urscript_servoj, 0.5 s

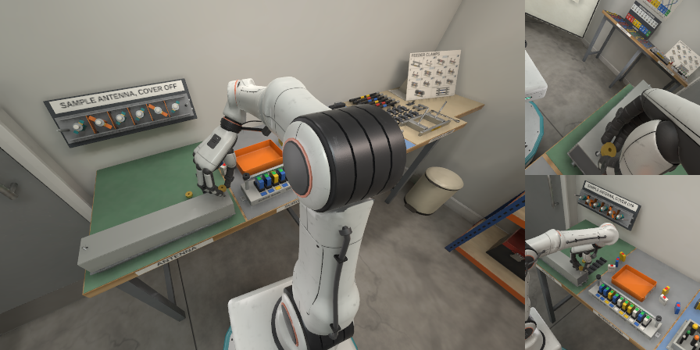R joints -1 8 101 -2 109 -155, 467 121 124, -2 0 -100, -42 91 1, 16, tips 21 47 177, 34 85 177, 8 84 178, -15 61 79, -31 59 72. Torso joints 394. Base. Camera 18 131 611, 67 -23 -71, -32 -95 0
servoj([-0.0173, 0.1335, 1.7619, -0.0291, 1.9068, -2.6983])
rq_move(225)
set_thumb([0.021, 0.047, 0.177])
set_index([0.034, 0.085, 0.177])
set_middle([0.008, 0.084, 0.178])
set_ring([-0.015, 0.061, 0.079])
set_little([-0.031, 0.059, 0.072])
set_torso([0.394])
set_base([0.000, 0.000, 0.0000])

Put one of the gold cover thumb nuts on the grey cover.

servoj([-0.0166, 0.1254, 1.7920, -0.0149, 1.8809, -2.6990])
rq_move(253)
set_thumb([0.023, 0.057, 0.174])
set_index([0.033, 0.079, 0.176])
set_middle([0.009, 0.080, 0.176])
set_little([-0.030, 0.059, 0.072])
